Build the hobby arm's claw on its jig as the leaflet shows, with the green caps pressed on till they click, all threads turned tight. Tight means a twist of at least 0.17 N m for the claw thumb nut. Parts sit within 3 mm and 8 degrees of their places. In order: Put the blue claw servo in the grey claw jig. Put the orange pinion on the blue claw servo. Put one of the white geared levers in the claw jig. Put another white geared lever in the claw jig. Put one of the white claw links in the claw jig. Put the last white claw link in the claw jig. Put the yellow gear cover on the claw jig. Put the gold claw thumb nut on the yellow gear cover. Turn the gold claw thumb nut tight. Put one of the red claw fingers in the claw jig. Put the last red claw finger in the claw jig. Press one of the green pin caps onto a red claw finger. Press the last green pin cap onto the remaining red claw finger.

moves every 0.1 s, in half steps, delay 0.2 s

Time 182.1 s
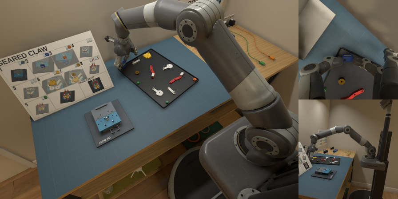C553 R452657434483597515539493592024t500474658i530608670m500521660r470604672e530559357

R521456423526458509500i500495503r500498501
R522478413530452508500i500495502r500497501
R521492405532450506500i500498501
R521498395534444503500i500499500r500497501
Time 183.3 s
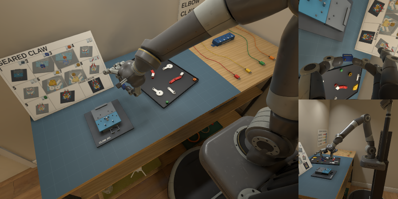C553 R461642373451582528435444551024t500474658i530595676m500521661r470595676e565523320

R486500425505446473500
R482500432499448470500
R479500432491446464500
R476498432487444457500
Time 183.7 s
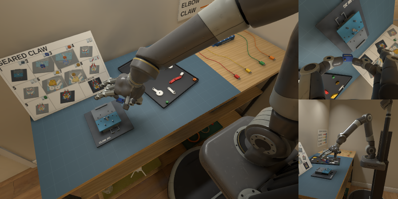C553 R460642352454587516412453507024t500474658i530594676m500521661r470595676e567523319

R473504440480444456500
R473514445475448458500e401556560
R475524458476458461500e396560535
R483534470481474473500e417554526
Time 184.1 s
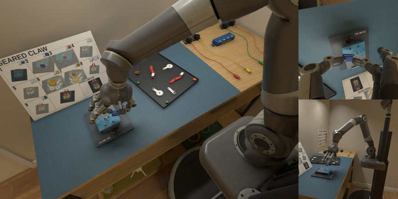C553 R456643337480598494407479469024t500474658i530594676m500521661r470595676e556529331

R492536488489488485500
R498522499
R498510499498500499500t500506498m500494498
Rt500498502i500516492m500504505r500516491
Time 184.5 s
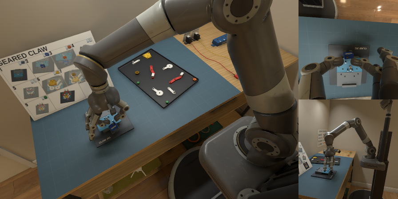C553 R453649330504598479414493450011t500478656i530594676m500512656r470595676e539539337

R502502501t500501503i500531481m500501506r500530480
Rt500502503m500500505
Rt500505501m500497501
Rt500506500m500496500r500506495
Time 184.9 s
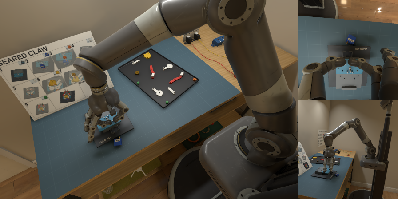C553 R452651330505598479414493450007t500481657i530608670m500511659r470608670e538540338

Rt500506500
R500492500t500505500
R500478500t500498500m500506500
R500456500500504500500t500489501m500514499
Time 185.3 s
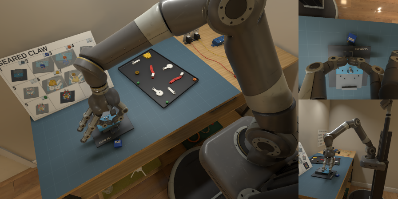C553 R453651330505598479414493450000t500486658i530623658m500507660r470625657e538540338

R501438498500508497500t500484500m500522499
R503442497501522493500t500482501
R502458494502540488500
R502478491500556484500
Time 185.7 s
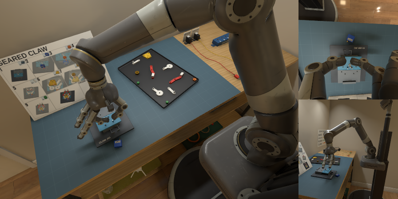C553 R453642330505598479412494453016t500480659i530623658m500519660r470625657e541537335

R502492488500566482500
R505498488503570479500t500499499
R505500488503572479500
R505500488503572479500
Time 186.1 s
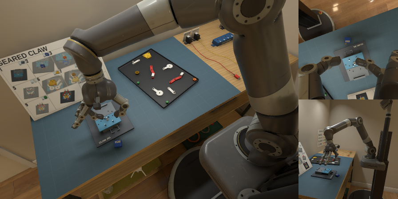C553 R453636328506597477400505492039t500468659i530623658m500530660r470625657e541536331

R503500490503570479500
R503500490505570478500
R505500488505570478500
R505500488505570478500
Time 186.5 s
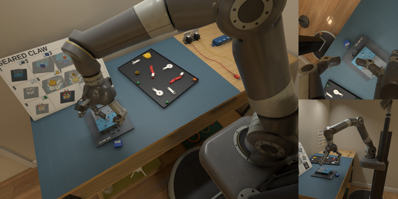C553 R454636325510596475413520546040t500467658i530623658m500530660r470625657e539536328

R503500490505572475500
R503500490505570475500
R503500490507570477500
R505500488508570475500
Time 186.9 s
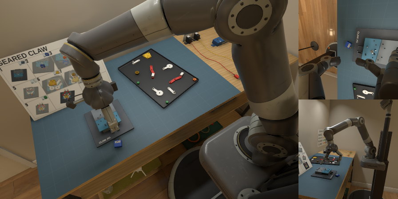C553 R455636323513595473456530585040t500467658i530623658m500530660r470625657e538536324

R505500488508568475500
R503502490509568477500
R505500488509570474500
R505500488509570474500
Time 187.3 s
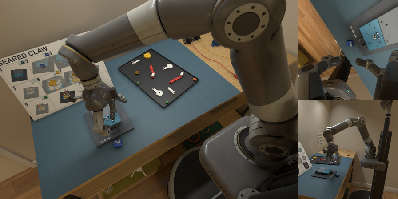C553 R456636320515595471512527595040t500467658i530623658m500530660r470625657e536536321

R503506490511568475500
R505522488511568475500
R505540488511566472500
R502560491509558477500
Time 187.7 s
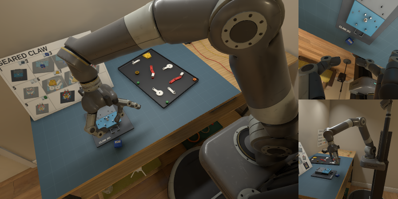C553 R457636318518594469565512575040t500467658i530623658m500530660r470625657e534536317

R501572493510546482500
R504572495505530488500
R501566498502516494500
R500544500
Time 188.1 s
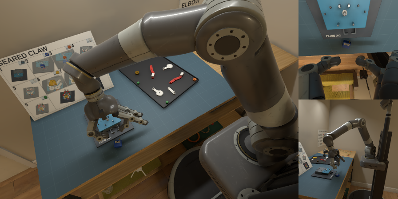C553 R458649316521592468592493539040t500467658i530623658m500530660r470625657e528540314

R501522498
R501508498
hold
hold
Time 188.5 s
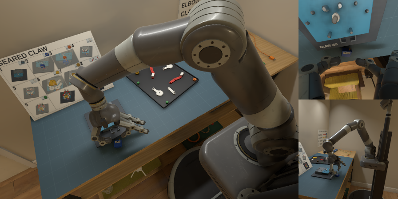C553 R458659315521592467594490533040t500467658i530623658m500530660r470625657e524543315

hold
hold
R500504503
R500508503
R499514502
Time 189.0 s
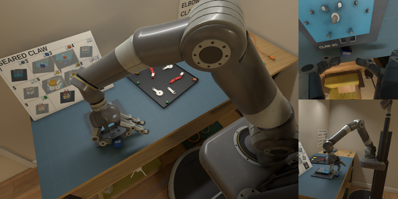C553 R458660315521592467594490533040t500467658i530623658m500530660r470625657e524543315

R500520500502502501500
R500522500
R500522500
R500518500
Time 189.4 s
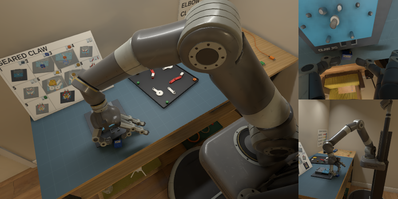C553 R458663316520592468594490532040t500467658i530623658m500530660r470625657e523544315

R500510500
R500504500
hold
hold
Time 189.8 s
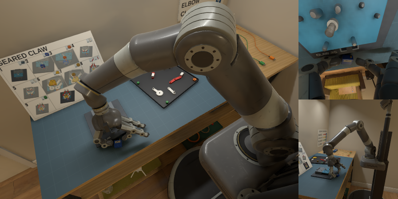C553 R458666315520593468594491532040t500467658i530623658m500530660r470625657e522546315

Rt500505500m500496500
Rt500506500m500495500
hold
Rm500495500
Rt500502500m500495500
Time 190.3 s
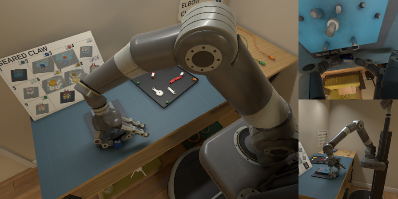C553 R458667315520593468594491532032t500471658i530623658m500527660r470625657e522546315

Rt500499500m500499500
Rt500501499i500500499m500496498r500498502
Rt500504498i500496503m500491496r500494506
Rt500507497i500493506m500488494r500493506
Ri500492506r500492506
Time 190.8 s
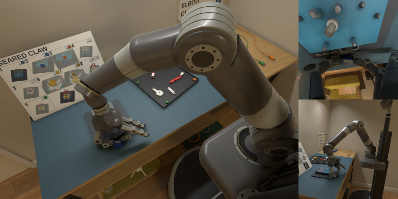C553 R458667315520593468594491532029t500472658i530623658m500524660r470624657e522546315

Rt500509496i500494504m500489496r500492506
Rt500508497i500494504m500491497r500492506
Ri500493505m500489497r500492505
Rt500509496i500492505m500489496r500492505
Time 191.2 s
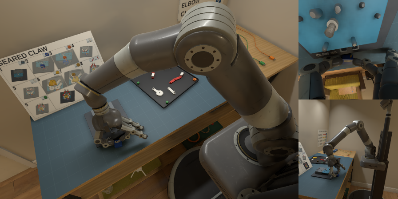C553 R458667315520593468594491532025t500473658i530612667m500522658r470616664e521546315

Ri500494504m500488496r500492505
Ri500498501r500492505
Ri500497502r500492505
hold
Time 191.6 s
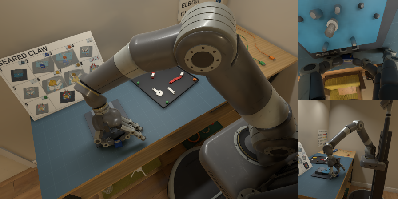C553 R458666316520593468594490532025t500473658i530607671m500522659r470606670e521546315

hold
R501496498i500498501
R501484498
R500462500t500508497m500490496
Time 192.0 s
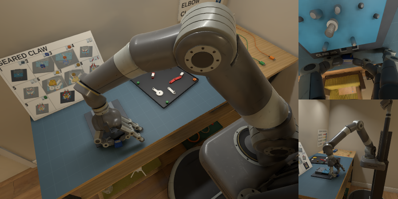C553 R458666316520593468594490532025t500473658i530607671m500522659r470599675e521546315

R500440500499498502500t500505498i500497501m500493497
R500428500499488504500t500503498m500494497
R502426501501474511500t500504498i500496502
R499426502502448520500i500495502m500492496
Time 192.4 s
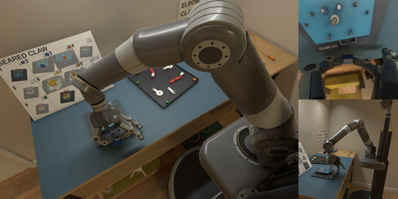C553 R458659315520593468594491532024t500475658i530604672m500522660r470598675e525543314

R499428504504424527500t500506498i500495502m500491496
R498440506505410531500t500506497m500489495
R500454506507402529500t500507497i500496501m500488494
R499472504509400523500t500508496m500487493
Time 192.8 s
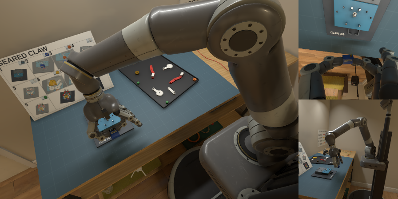C553 R458642316516596477575503566025t500474658i530598675m500522660r470598675e534535313

R499490504513398519500
R498498506515396516500t500509496m500485493
R499500504517398511500
R499500504518398507500
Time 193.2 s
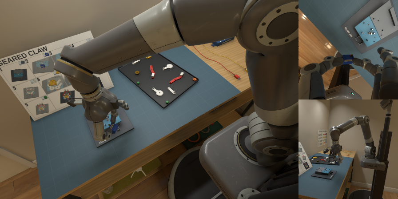C553 R457636318509599494506506600024t500474658i530594676m500522660r470598675e542531312

R499500504520398501500
R500498506523398498500
R500500506525398495500
R499500507528398489500
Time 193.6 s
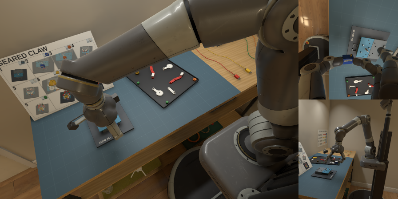C553 R456636319501599511432492573024t500474658i530594676m500522661r470598675e547528310

R498500506530400483500
R499502504531402479500
R499502504534404476500
R499500504536406470500
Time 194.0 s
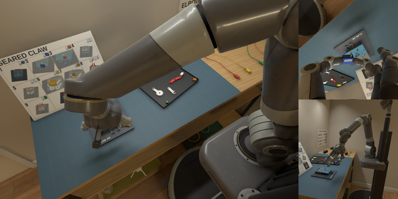C553 R456636321492595529400492500024t500474658i530594676m500522661r470598675e550527308

R498500506537408466500
R499502507540410463500
R499502504541412461500
R499500504543416455500
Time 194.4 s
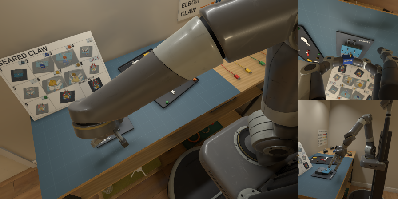C553 R455636323485588545428522434024t500474658i530594676m500522661r470598675e551526307

R499502507544420451500
R499502507547422448500
R500502506547424445500
R498502506549428442500
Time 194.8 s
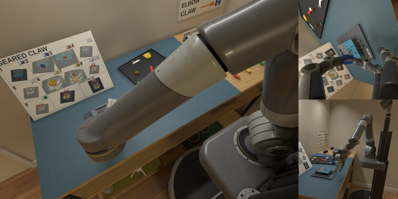C553 R455636325478577560495560420024t500474658i530594676m500522661r470598675e549527305

R499502507552432439500
R498504506553436435500
R498506506554440433500
R498516506554444430500
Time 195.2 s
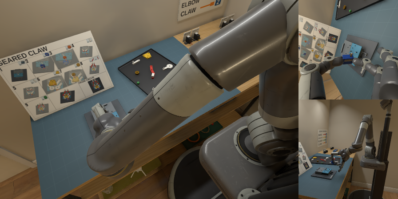C553 R454636326471563572562570464024t500474658i530594676m500522661r470598675e545529302

R499528507555450429500
R499542507550458435500
R499550504542468444500
R500550503528480464500
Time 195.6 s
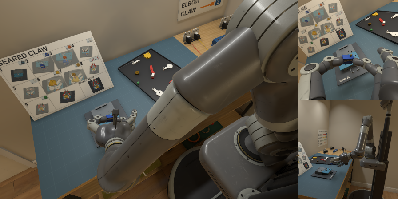C553 R454639328467547582594527522024t500474658i530594676m500522661r470598675e537533297

R500546500514490483500
R500530500505496494500
R500514500t500508497m500487494
R502506501t500505498i500500501m500491496
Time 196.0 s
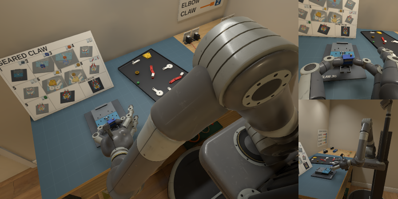C553 R453650329465537586591492541024t500474658i530594676m500522661r470598675e527541292

Rt500504498m500492496
hold
hold
hold
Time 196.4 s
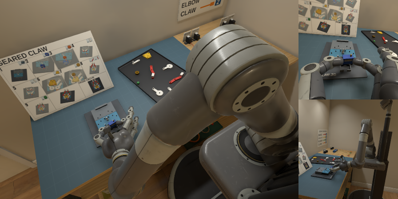C553 R453652329465537586591491541024t500474658i530595676m500522661r470598675e525542291

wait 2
R500498497502504501500
R498500496504510501500
R498508493504510501500
R500518494504510501500
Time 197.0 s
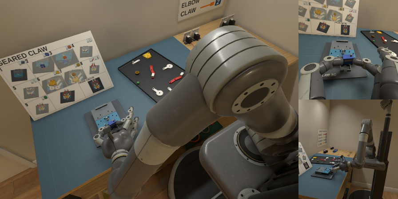C553 R453652329466536587592491539024t500474658i530594677m500522661r470598675e525543291

R500522497
R498526499
R500522500
R501514498
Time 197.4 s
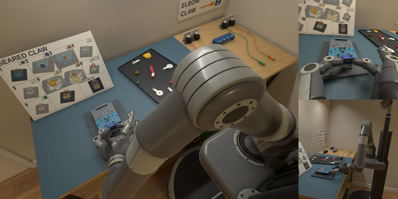C553 R453656328472534590594491533024t500474658i530594677m500522661r470598675e520548288

hold
hold
hold
R500502500
R500504500
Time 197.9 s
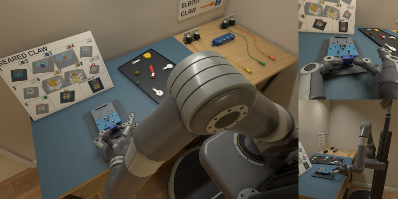C553 R453658328471534590594491533024t500474658i530594677m500522661r470598675e518550287

R500506500
R500508500
R500508500
R500508500
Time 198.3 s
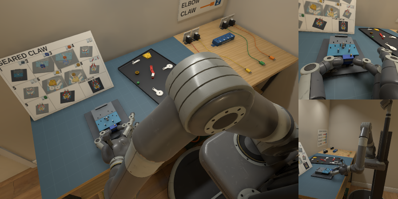C553 R453660327471534590594491533024t500474658i530594677m500522661r470598675e518550287

R502508501
R502508501
hold
R500502500t500504499
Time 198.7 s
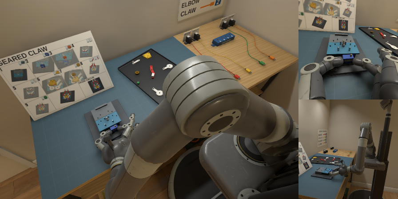C553 R453661328471534590594491533024t500474658i530594677m500522661r470598675e516552287

Rt500505499m500490495
Rt500506498m500489494
Rt500507497m500487493
Rt500508497m500486493
Rm500485492
